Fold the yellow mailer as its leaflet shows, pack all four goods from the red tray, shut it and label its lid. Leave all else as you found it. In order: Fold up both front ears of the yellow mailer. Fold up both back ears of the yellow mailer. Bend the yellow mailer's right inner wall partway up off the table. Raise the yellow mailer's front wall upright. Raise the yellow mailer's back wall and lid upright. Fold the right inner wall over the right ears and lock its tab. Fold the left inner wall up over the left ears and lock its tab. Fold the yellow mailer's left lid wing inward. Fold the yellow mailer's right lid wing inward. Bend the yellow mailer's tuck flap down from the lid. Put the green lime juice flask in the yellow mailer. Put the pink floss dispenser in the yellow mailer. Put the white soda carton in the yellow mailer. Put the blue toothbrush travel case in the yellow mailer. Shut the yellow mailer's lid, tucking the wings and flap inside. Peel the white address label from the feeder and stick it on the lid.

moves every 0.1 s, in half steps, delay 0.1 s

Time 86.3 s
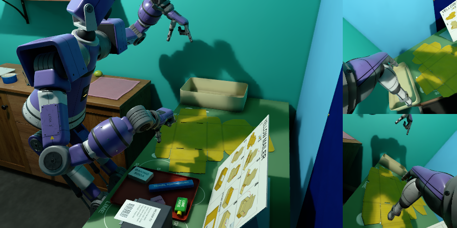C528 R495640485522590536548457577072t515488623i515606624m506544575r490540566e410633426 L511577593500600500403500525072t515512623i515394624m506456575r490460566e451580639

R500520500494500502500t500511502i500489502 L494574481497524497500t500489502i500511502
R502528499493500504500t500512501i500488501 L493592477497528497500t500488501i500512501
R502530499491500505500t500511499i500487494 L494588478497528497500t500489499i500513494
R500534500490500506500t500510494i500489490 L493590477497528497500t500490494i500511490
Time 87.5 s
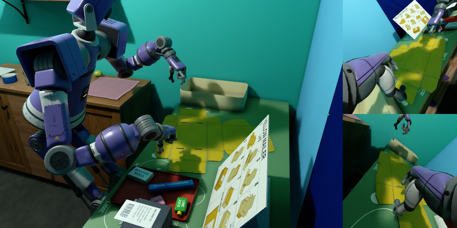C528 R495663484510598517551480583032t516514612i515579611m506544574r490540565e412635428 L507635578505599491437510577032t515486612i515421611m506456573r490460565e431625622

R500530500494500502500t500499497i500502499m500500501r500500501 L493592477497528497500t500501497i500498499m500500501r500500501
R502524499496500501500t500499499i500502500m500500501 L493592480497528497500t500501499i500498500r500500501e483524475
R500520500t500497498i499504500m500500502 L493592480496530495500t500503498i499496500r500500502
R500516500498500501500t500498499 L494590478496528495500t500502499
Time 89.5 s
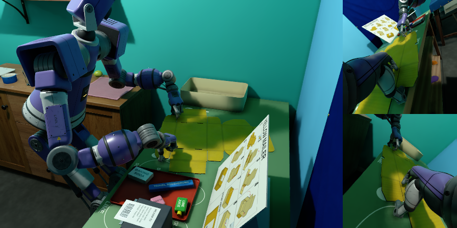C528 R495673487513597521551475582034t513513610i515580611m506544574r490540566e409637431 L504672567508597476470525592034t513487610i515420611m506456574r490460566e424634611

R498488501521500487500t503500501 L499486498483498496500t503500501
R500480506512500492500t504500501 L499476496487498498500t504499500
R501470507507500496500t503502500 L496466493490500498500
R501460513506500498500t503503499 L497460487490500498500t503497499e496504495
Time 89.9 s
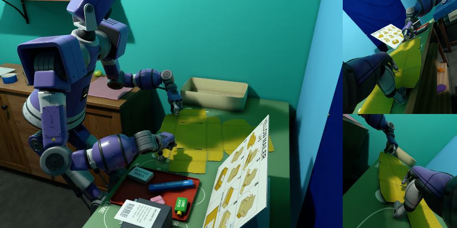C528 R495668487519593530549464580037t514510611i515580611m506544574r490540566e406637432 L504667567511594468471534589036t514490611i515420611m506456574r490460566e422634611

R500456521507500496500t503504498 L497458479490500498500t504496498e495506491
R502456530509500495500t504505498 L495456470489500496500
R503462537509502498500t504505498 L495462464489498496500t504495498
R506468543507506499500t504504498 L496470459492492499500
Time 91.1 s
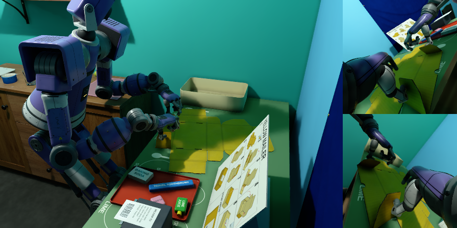C528 R500660509534591524575458552034t517513610i515580611m506544574r490540566e400648459 L504661544528591469439542567035t516488610i515420611m506456574r490460566e407642591

R509538537499532498500t498499500e475506565 L501536465499470498500t498501500e462504454
R507538529499522498500e485502534 L501536470500480500500t499500500e477500477
R502534520t499500500e494500508 L498534480t500499500e491496502
R501522510e500500497 L498522491e498496510
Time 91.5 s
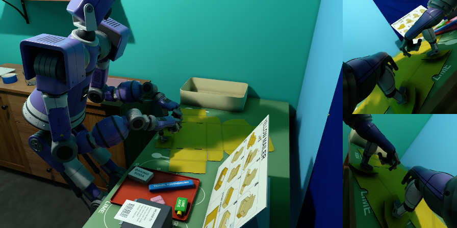C528 R501668515538591518582458539035t515512610i515580611m506544574r490540566e397649467 L504668538533591473429542557035t514488610i515420611m506456574r490460566e402642586

Re500500497 Lt501499500e500498506
Rt502500500 L502506499500500500500
L502506499
Rt503500501 Lt503501500
R502502499t504500501 L501502502
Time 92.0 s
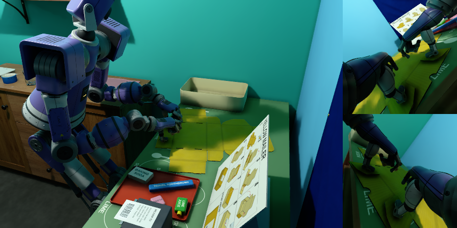C528 R501669515538591518582458540034t514513609i515580611m506544574r490540566e397649466 L504668538533591474429542557033t514486609i515420611m506456574r490460566e402642586

R499482487500496500500t504500501e511496464 L503482513499506498500t504501501
R496460471502490499500t504499501 L502460530499512498500
R492456451502480499500 L501456550500520500500
R491464436500470500500t500499500 L504464565500528500500
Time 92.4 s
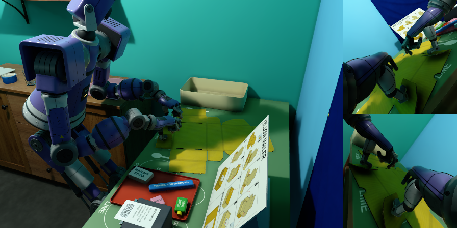C528 R500662510537591521578458546034t518513610i515580611m506544574r490540566e401647454 L504662544531591471434542562034t518487610i515420611m506456574r490460566e406639597

R502482432498466501500t498500500 L516482566501534502500t498500500e554456601
R517498434498466504500t497501500 L530500559503534503500
R545508439495466507500 L559508546505534503500
R575510442494466508500e600444444 L585510537510532505500
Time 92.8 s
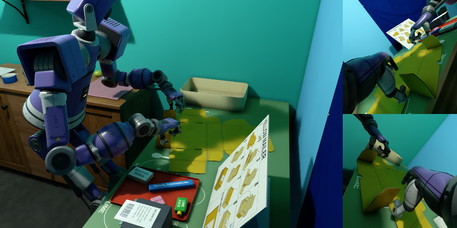C528 R504661496528592527565461565034t516513610i515580611m506544574r490540566e413635429 L511661556522592467452540578034t516487610i515420611m506456574r490460566e421631615

R590512445492466509500e608452477 L597510532511532506500
R591510449489468509500e606460503 L599510530511530506500
R592510456489478509500 L601512524514516507500
R596514467488488511500 L600516514515498508500
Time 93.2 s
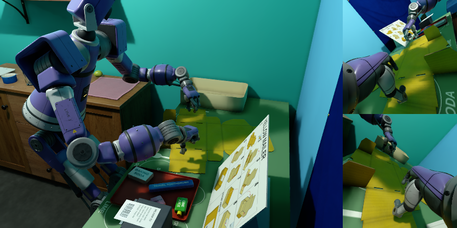C528 R523664485516596525552470580033t515513610i515580611m506544574r490540566e435626428 L531663563511595472467530589034t516487610i515420611m506456574r490460566e450627614

R600518471487496509500 L601518509517486507500
R598520475485500508500 L599518506517480507500
R582524478487500506500 L582522502514480504500
R561528484488500505500 L564526500511484504500
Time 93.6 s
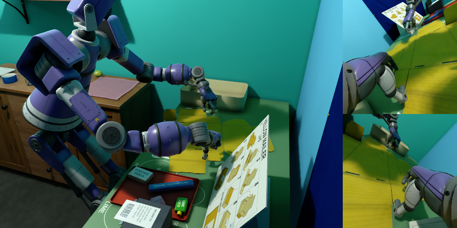C528 R543667479509598516551481584033t515513610i515580611m506544574r490540566e456617441 L552668565508598483455519587034t516487610i515420611m506456574r490460566e467624605

R532536491493502504500e541470538 L535534501
R512538495 L513536499
R502528496 L502526499502498499500
L500508500
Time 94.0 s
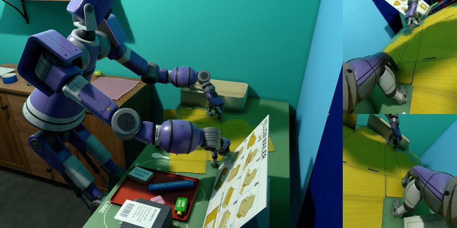C528 R547673478508599513552484584033t515514609i515580611m506544574r490540566e463613447 L556673565508599486452516586033t516486609i515420611m506456574r490460566e472623601

R500508500t500499500
Lt499501501
L499506498
R500506506 L498506494
R499504511t499499501 L495504488
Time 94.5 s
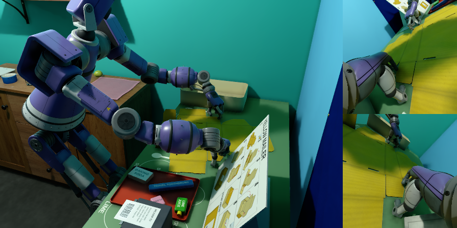C528 R547674478508599513552485584033t516514608i515580611m506544574r490540566e463613447 L556673565508599487451515586033t515486609i515420611m506456574r490460566e471624601

R499504514 L494504484
R498502513502500499500t500499502 L495502486496500498500
R497498508512500492500 L495498491485500492500
R497496500525500486500 L496494498475500487500t502501501
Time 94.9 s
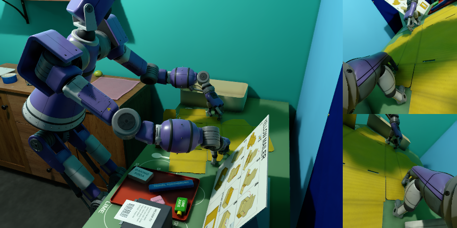C528 R547673480509599514551484584034t514513610i515580611m506544574r490540566e462614447 L556673562509598485452517586034t514487609i515420611m506456574r490460566e469625601

R496494498527500485500 L496490498477500489500
R497490500519500488500t502501500 L497484497485500492500t503500500
R498484504513500494500 L499474496490500495500
R499476508 L499466496492500497500t503498499
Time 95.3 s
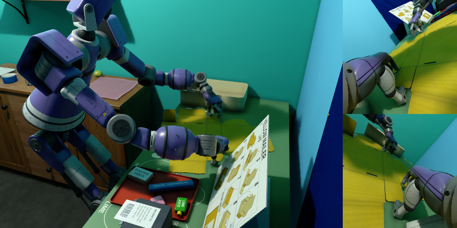C528 R547671480518594529549466581035t514512611i515580611m506544574r490540566e458618445 L555670562516595472454532583035t514489610i515420611m506456574r490460566e466627602

R499468517506500498500t502502499 L498458494492500497500
R500466524506500498500t503502498 L496456490490498495500t503497499
R501464531506502498500t503503498 L496456480488498495500t503497499
R503466537506502498500 L498460473489498496500
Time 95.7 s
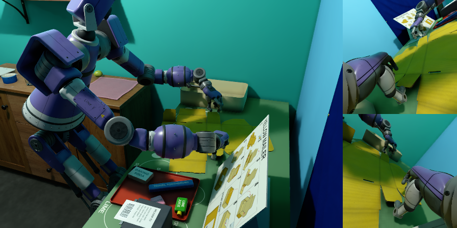C528 R548664483520593532548462579035t514512610i515580611m506544574r490540566e457618443 L555661561520592467455538580034t514487609i515420611m506456574r490460566e465627604

R503470543506502498500t503503499 L500470463493494498500t503499500
R504474544506502498500t503502500 L501480456497488500500
R504480544504508499500t503501500 L502502453500484500500t502500500
R507488544503516500500 L505522451499478498500
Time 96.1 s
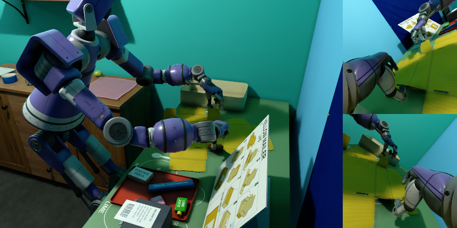C528 R549656491522591535548459577032t516515608i515580611m506544574r490540566e457619444 L556654554523591465451542576032t517485608i515420611m506456574r490460566e463628603

R509504543501524502500t502499502e484518500 L505536442497472500500t501502502
R510520542500530500500t501498502e483522505 L506542437498466501500t498504503
R509530540500534500500t500496503e481526512 L505534439499466498500
R510526542502536499500t498496502e483526523 L500540449499472498500t498501501
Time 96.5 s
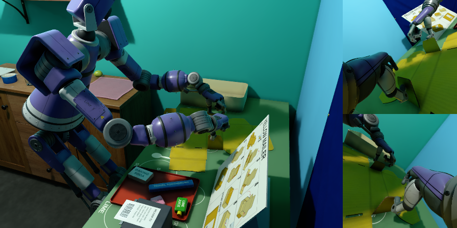C528 R551657500527592529562460567032t518515609i515580611m506544574r490540566e454623446 L557661542529591471435541564034t517487610i515420611m506456574r490460566e459636595

R509518540502536499500t498498501 L498538464499484498500
R509520537502536496500 L496534477500492497500
R508530536500534497500t499500500 L498524489
R508534533500528500500 L500508497
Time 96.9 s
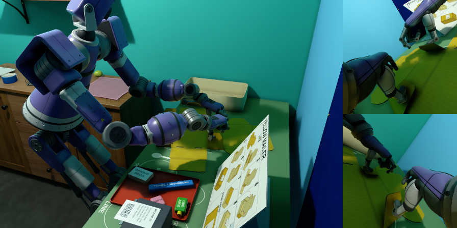C528 R553662508535591522577458549035t515512610i515580611m506544574r490540566e451629455 L557668535533591474429542556034t515487610i515420611m506456574r490460566e456639589

R505538527500518500500 Lt501500500
R503536516499508498500t500500499
R501522507 Lt501501500
R501508502500502500500
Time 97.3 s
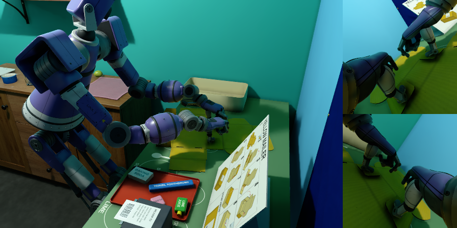C528 R554668513538591518582458540034t515513609i515580611m506544574r490540566e449632463 L557668535533591474429542557033t515486609i515420611m506456574r490460566e456639588

R501508502t502500501
Lt502501501
R499504498 L501500502498502501500t503501501
R499488487500496500500t503499501 L501478513498506501500
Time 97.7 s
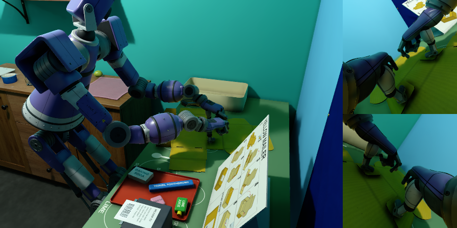C528 R554668513538591517582458539033t515514609i515580611m506544574r490540566e449632463 L557668535533591474429542557034t515487609i515420611m506456574r490460566e456639589

R498468473500490500500 L502454530500512500500
R493454456502484499500 L503444555499522498500e521466554
R488454444502478499500 L503450570500528500500t499500500
R487460437500474500500t499500500 L493444559505520506500t498499500
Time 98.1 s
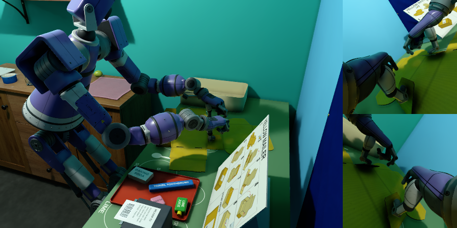C528 R553662506536591521578458546034t517513610i515580611m506544574r490540566e450628450 L557660544530591470436542565034t518487610i515420611m506456574r490460566e460632599

R483464435500472503500t498500500 L482436537512506514500
R475464445498470504500 L453460501516496521500
R467468457495468507500 L425494470517492528500t499500500
R459484456492470509500 L412512455518490532500
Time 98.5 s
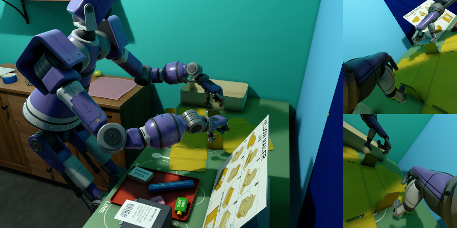C528 R548654493530592526567460562034t516513610i515580611m506544574r490540566e451620436 L549650548518596478435528570033t516486610i515420611m506456574r490460566e461628606

R452504452489474509500 L412518452516490531500
R448522444487476509500 L419522456514490528500
R447534443485478510500 L434528465513492523500
R446540441485480513500 L459536477508496515500
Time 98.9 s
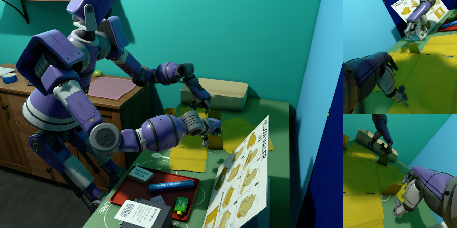C528 R538656482519596523556470577034t516513609i515580611m506544574r490540566e446618428 L531654539498599490426505567033t515486610i515420611m506456574r490460566e459630604

R447542443485482513500 L484542490502500506500
R448542444485482510500 L496544498
R447542446485482510500 L500546500
R460536458488486508500 L500546500
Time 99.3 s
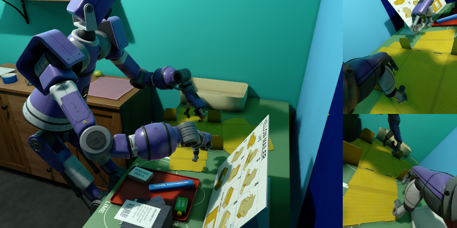C528 R525665469508599514546484587034t515513609i515580611m506544574r490540566e441617423 L527664538493599492425500566033t515486610i515420611m506456574r490460566e456632603

R475536471492490507500 L500546500
R488538486 L500546500
R495536497498498501500 L501544502
R500522500 L501528502
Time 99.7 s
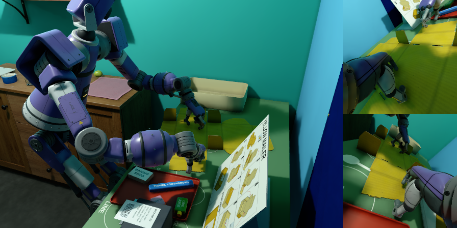C528 R520673464504599510541490590034t515513609i515580611m506544574r490540566e440618423 L527673537493599492425500566033t515486609i515420611m506456574r490460566e454634602

Li500499500
hold
hold
R502504509e503496497
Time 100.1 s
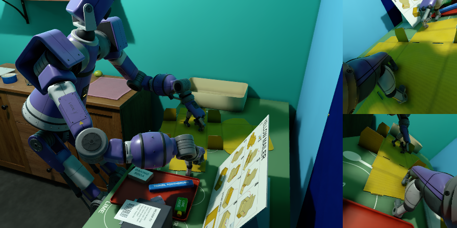C528 R520674464504600509541490591033t516514609i515580611m506544574r490540566e440618423 L527674538494599492425501566033t516486608i516420610m506456574r490460566e454634602

R503502516503500500500 Lt499501502
R502498511514500495500
R500494503526500488500
R500494497532502485500t500500501 Li499499501
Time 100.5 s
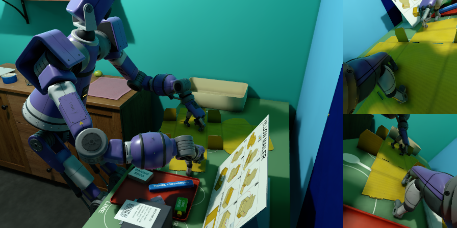C528 R520673466508598518540480589034t515513609i515580611m506544574r490540566e438620423 L527674537493599492425500566033t516487608i516420610m506456574r490460566e454634602

R500492497535502485500
R500492497535500485500 Lt498501503
R500490497532500485500t501501500 Li499498502
R502488499526500488500
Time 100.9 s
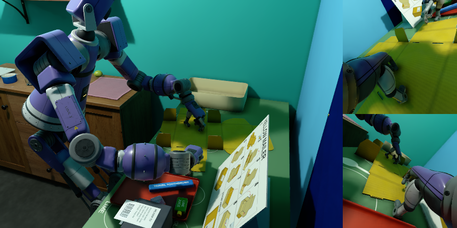C528 R520670466519589541537455581034t515512610i515580611m506544574r490540566e434624425 L527674537494599492425500566033t516487609i515421610m506456574r490460566e454634602

R501482502517500493500
R502472509510500496500 L498516501
R505464514t501502499
R505460524 Li499497501
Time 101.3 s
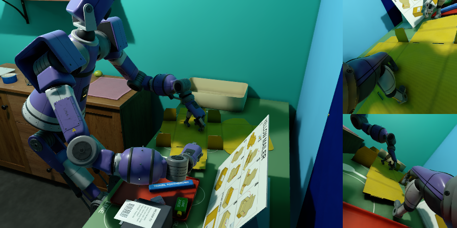C528 R520665466522585547535448578035t515512610i515580611m506544574r490540566e433625424 L527674537494599492425500566033t515487609i515421611m506456574r490460566e454634602

R506458532
R507462539 Li499497501
R507468542t502503499e503494495
R507476547
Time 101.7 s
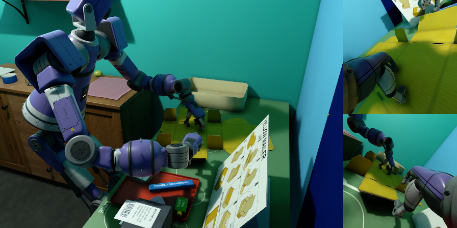C528 R521656472522585547535448578033t515514609i515580611m506544574r490540566e433623423 L527674537494599492425501566034t515487609i515420611m506456574r490460566e454634602

R508482552
R508488552504500499500 Li499497500
R507498547t501499502
R505514530t501498502 Lt499501503i499497500
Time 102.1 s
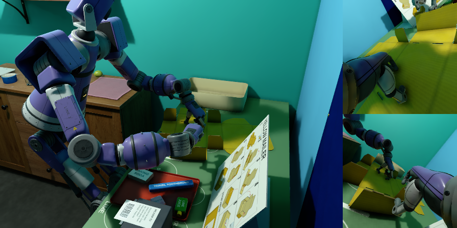C528 R522653482522585548535447577031t516516608i515580611m506544574r490540566e434624425 L527674537494599492425500566034t515486609i515419610m506456574r490460566e454634602

R503528513498502501500t500497502
R503526503
Rt499496502
Lt500501503
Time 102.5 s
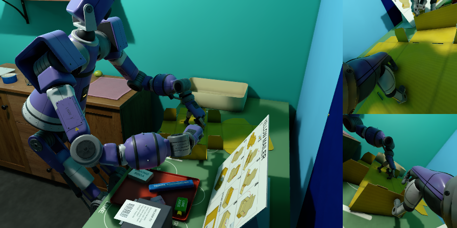C528 R522657483522585547536448577034t516513610i515580611m506544574r490540566e435625426 L527674537493599492425500566034t515487609i515418610m506456574r490460566e454634602

R501502502 Li500500501
hold
R500504497i501498496
R496516474498500501500i502492497
R489532451497500503500t500501500i502489498 Lt500501502i500501500
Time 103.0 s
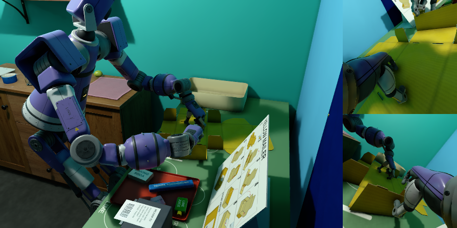C528 R522657482522585548536448577034t515512611i516578608m506544574r490540566e434625426 L527674537493599492425500566034t515487610i515418611m506456574r490460566e454634602

R487538440496500501500i501489500
R488534444496500501500t500505497i500499499
R494520466t501511495i500497498m500500498r500500498
R497510487t500501497i500497500m500499500r500499500 Li500501500
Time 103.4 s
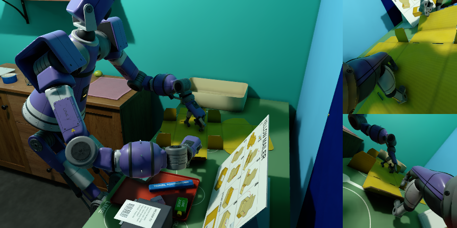C528 R519664470521587545536450579026t515515609i517569607m506544574r490540566e431625424 L527674537493599492425500566035t515487609i515419611m506456574r490460566e454634602

R502502499t501503499m500500501
Rt501507500i500498501m500500501r500500501 Lt501501502i500502500
Ri500499500
Rt500505498i501493498m500500498r500501498
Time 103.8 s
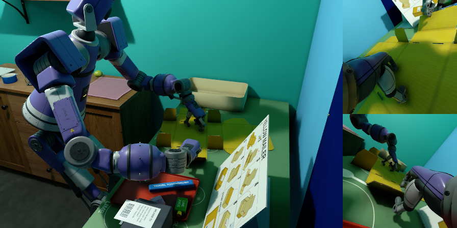C528 R519665470521587545536450579016t517523607i517565608m506543574r490540566e431625424 L527674537493599492425500566034t515487609i515419610m506456574r490460566e454634602

Rt500500499i500497500m500500501r499500500
Rt501503500i501496501m500500501r500500501
Ri500496501r500500501
Rt501504500i501495500 Lt501500502
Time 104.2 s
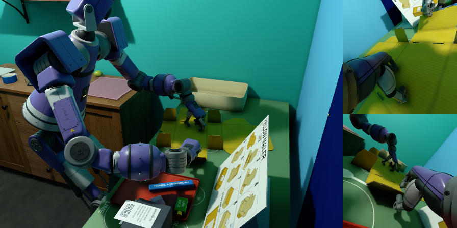C528 R519665470521587545536450579010t517527606i518561608m506543574r490540566e431625424 L527674537493599492425500566034t516487609i515420610m506456574r490460566e454634602

Rt500505500i500495500
Rt500505500i501495500
Ri501495500 Lt502500502
Rt500504500i501495500
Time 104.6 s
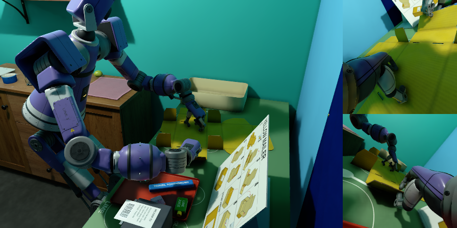C528 R519665470521587545536450579001t518533607i519555608m506543574r490540566e431625424 L527674538493599492425500566034t516487609i515420610m506456574r490460566e454634602

Rt500501500i500499500
Rt500504498i500496497m500500498r500500499
Rt501509494i501491493m500500497r500500497
R503498503497498503500t502513492i503488491m500500497
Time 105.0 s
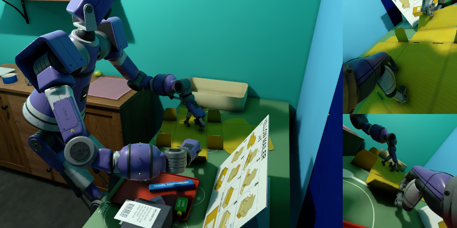C528 R519665470521587545536450579000t517535606i519552608m506543573r490540565e431625424 L527674538493599492425500566034t516487609i515420610m506456574r490460566e454634602

R503486513487498506500t502512493m500500497r500500497
R503472524477500510500t501513493i501487492m500500497r500500497e514470477
R505462530474502512500m500500497e521462476 Li499500500
R505460533474502512500m500500497r500500497 Lt502500503
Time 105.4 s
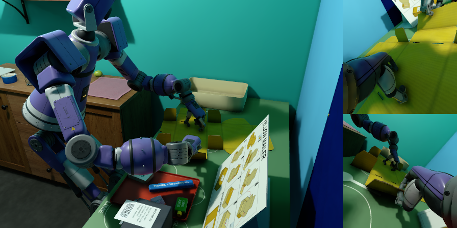C528 R519661473516592535538462584000t517536606i520551608m506544569r490540561e434620420 L527674538493599492425500566034t516487609i515420610m506456574r490460566e454634602

R506458537472500514500t502513493m500500497
R507454544468500515500t503515492i503487490m500500497r500501497
R508456552466500516500
R509458556468500515500m500501497r500501498 Li500499500
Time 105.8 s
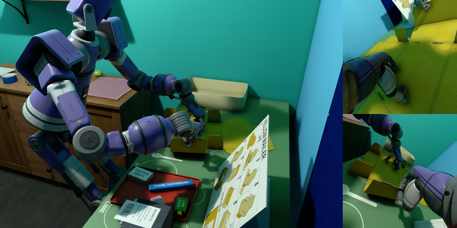C528 R520652481506599513541486590000t516536606i519551608m506544565r490541558e445612421 L527674538493600493425500566034t516487609i515420610m506456574r490460566e454634602

R510464563471502515500
R509474564474502512500
R509484564478500511500r500501499
R509490559484500509500
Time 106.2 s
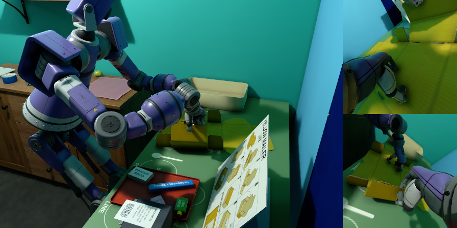C528 R521645493496600491541509591000t516536606i519550608m506545563r490542557e459605432 L527674538493600493425500566034t516487609i515420610m506456574r490460566e454634602

R506496534491502505500
Li499500501
Lt501501503
hold
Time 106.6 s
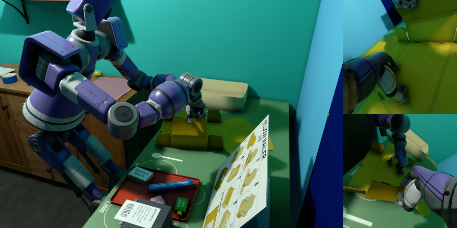C528 R522644499494599485541517590000t516535607i519550608m506545563r490543556e463604436 L527674538493600493425500566034t516487609i515420610m506456574r490460566e454634602

Rt503511494i502491493
R506500500504502499500t501503498i501497498 Lt501501502
R507494499510502496500t500499500i500501500
R507482496513506494500t500499500
